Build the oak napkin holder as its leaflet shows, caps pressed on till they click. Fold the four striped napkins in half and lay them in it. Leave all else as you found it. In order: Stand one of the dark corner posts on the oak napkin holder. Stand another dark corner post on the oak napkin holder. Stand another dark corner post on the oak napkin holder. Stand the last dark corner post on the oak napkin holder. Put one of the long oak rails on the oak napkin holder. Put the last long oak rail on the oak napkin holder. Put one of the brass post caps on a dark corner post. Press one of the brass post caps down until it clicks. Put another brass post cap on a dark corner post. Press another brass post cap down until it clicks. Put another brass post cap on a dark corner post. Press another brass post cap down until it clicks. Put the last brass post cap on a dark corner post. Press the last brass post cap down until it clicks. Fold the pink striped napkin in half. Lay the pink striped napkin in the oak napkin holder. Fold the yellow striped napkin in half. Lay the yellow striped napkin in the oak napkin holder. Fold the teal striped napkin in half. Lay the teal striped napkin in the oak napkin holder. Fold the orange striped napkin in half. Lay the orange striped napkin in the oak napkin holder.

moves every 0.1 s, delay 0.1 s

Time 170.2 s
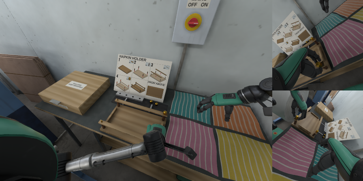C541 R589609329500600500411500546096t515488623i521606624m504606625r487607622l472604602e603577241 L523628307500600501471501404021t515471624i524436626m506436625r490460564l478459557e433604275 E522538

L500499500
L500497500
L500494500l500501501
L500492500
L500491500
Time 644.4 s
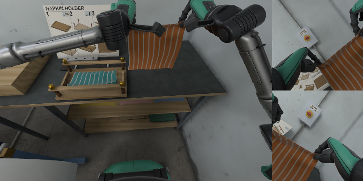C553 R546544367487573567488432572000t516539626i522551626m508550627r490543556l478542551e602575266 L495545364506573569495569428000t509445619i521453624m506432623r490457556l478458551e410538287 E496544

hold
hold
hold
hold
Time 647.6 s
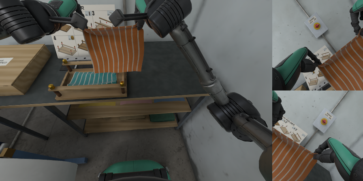C553 R501544359489580559485440579000t516539626i522551626m508550627r490543556l478542551e571575287 L450544356503580560496561421000t509444619i521453624m506432623r490457556l478458551e380535257 E496544

R465499497498500500500e474490511 L462499497498500501500
R465499497498500499500e481482514 L462499498497499501500
R466499499498500499500e486476516 L462499499
R470501502498500500500e489476514 L466500501498500500500
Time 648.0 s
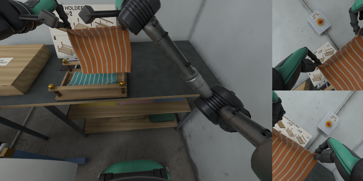C553 R488544358489582557485442580000t516539626i522551626m508550627r490543556l478542551e561571292 L437544355504581558495558419000t509444619i521453624m506432623r490457556l478458551e375534246 E496544

R475503505497500500500e486483510 L471502504498500500500
R482503507e486490505 L477502507497500501500
R486503508497500499500 L482503508497500501500
R489503510 L486502509
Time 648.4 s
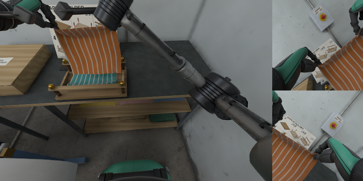C553 R475545359489584553484446582000t516539626i522551626m508550627r490543556l478542551e555563296 L424545356504584555495555417000t509444619i521453624m506432623r490457556l478458551e373533240 E496544

R490504510498500500500 L487504509498499500500
R492504509498500500500 L488504509498499500500
R493503508498500500500 L489503509498500501500
R495503507 L491502507498500501500
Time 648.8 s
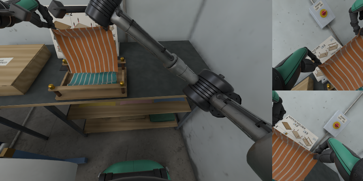C553 R471546363490586551484448584000t516539626i522551626m508550627r490543556l478542551e550562297 L420546359504585552496552415000t509444619i521453624m506432623r490457556l478458551e374533241 E496544

R496502506499500499500 L492501505
R498501505 L494501504
R499500504 L495501503
R500501503500501500500
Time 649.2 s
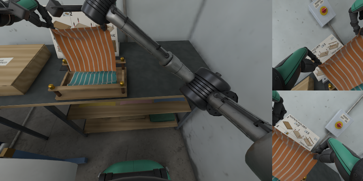C553 R468547365490587549484450585000t516539626i522551626m508550627r490543556l478542551e548560297 L417547362503586551495551414000t509444619i521453624m506432623r490457556l478458551e374533243 E496544

L497500500
hold
hold
hold
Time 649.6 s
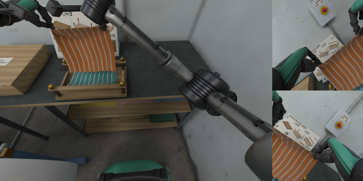C553 R468548366491587549484450585000t516539626i522551626m508550627r490543556l478542551e547560297 L417547362503586551495551414000t509444619i521453624m506432623r490457556l478458551e374533243 E496544

hold
hold
hold
hold
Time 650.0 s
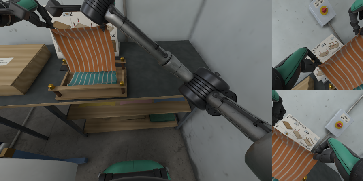C553 R468548366490587549484450585000t516539626i522551626m508550627r490543556l478542551e547560297 L417547362503586551495551414000t509444619i521453624m506432623r490457556l478458551e374533243 E496544

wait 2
L498499501
R502500501
R502500503499500500500 L498500502499500500500
R502499504 L498500503
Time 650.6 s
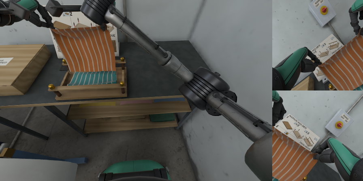C553 R468548366490587549484450585000t516539626i522551626m508550627r490543556l478542551e547560297 L417547362503586551495551414000t509444619i521453624m506432623r490457556l478458551e374533243 E496544

R501499504 L498500504
R501500505 L497500504499499501500
R502500505499500499500 L497501504e501496504
R502500505 L498501504
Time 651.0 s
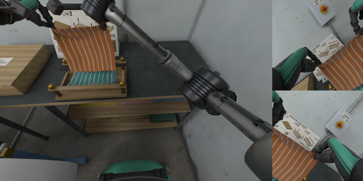C553 R467548367490587548484451586000t516539626i522551626m508550627r490543556l478542551e547560297 L417548364503587549495550413000t509444619i521453624m506432623r490457556l478458551e375533245 E496544

R502501505 L498501504
R502501504 L498502503499500500500
R502503502499500500500 L498503502
R502505501 L498504501499500501500
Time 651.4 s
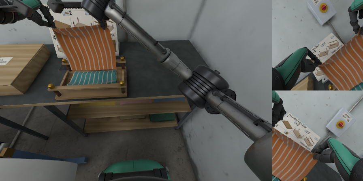C553 R467548369491588547484452586000t516539626i522551626m508550627r490543556l478542551e546559297 L416548365503588548495548413000t509444619i521453624m506432623r490457556l478458551e375532246 E496544

R502506500499501499500 L498505499499500501500
R502506499498501499500 L498506498498500501500
R502506497 L498507495498499500500
R503507495498500499500 L499507493498499500500
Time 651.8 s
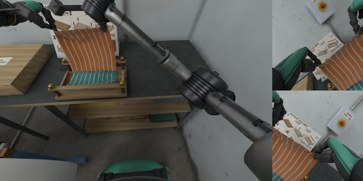C553 R467550368491589545484454587000t516539626i522551626m508550627r490543556l478542551e546560297 L416551365503588547495547412000t509444619i521453624m506432623r490457556l478458551e375532246 E496544

R503507493497500499500 L499507492497500500500
R503507493497500499500 L499507493497500501500
R503508493497500499500 L498508492497500501500
R503509492 L498508491497500501500
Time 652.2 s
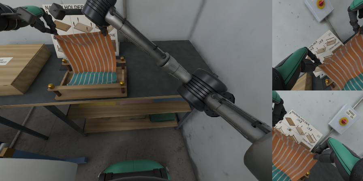C553 R468553365492590542483457589000t516539626i522551626m508550627r490543556l478542551e546561296 L417554362503590543495544410000t509444619i521453624m506432623r490457556l478458551e375533245 E496544

R502509491498500499500 L498509490
R503510490497501499500 L499510489498500500500
R503510490497501499500e505503498 L499511489497500500500
R503511490497500499500 L499511489497499501500
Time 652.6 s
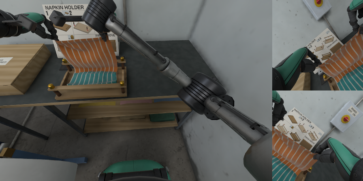C553 R468557361492592539483460590000t516539626i522551626m508550627r490543556l478542551e547564295 L417558358503591541495541409000t509444619i521453624m506432623r490457556l478458551e374533242 E496544

R503511489497500499500 L499510489497499501500
R503512488497500499500 L499511488497500500500
R503512489497500499500 L498511487496500500500
R503512489496500499500 L499512487496500501500
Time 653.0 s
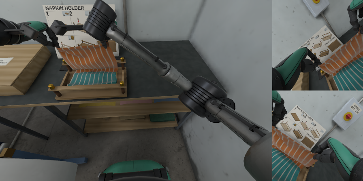C553 R468562356493593536483464592000t516539626i522551626m508550627r490543556l478542551e548566294 L417563353503593537495537407000t509444619i521453624m506432623r490457556l478458551e373533239 E496544

R503513488496500499500 L499512487497500501500
R503512488497500499500 L499512487497500501500
R503512488497501499500 L499512487496500500500
R503512488496501499500 L499512488496500500500
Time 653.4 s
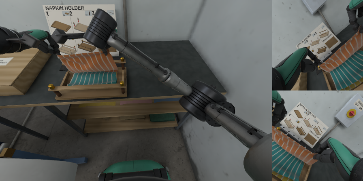C553 R469567351494595531482468593000t516539626i522551626m508549627r490543556l478542551e549569293 L418568348502595532495532406000t509444619i521453624m506432623r490457556l478458551e373533236 E496544

R502512488496500499500 L498512488496500501500
R502513488496500499500 L499512487497500501500
R503513488497500499500 L499512487497500501500
R503512488497500499500 L499512487497499500500
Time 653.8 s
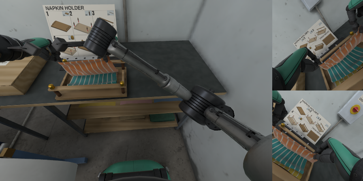C553 R469572346494596526482473595000t516539626i522551626m508549627r490543556l478542551e549572291 L418573343502596528494528404000t509444619i521453624m506432623r490457556l478458551e372533233 E496544

R503512488497500499500 L499512487496500500500
R502512488497500499500 L499512487497500501500
R502511489497500499500 L499510489497500501500
R502509491497500499500 L499508491
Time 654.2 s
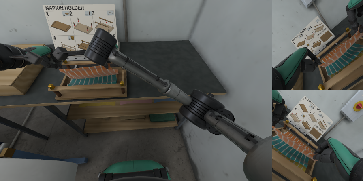C553 R469577341495597523482477596000t516539626i522551626m508549627r490543556l478542551e550575289 L418578337501597524494524403000t509444619i521453624m506432623r490457556l478458551e372533230 E496544

R502507493 L499506493498500500500
R502505495 L499505495
R502503498499501499500 L498503497
hold
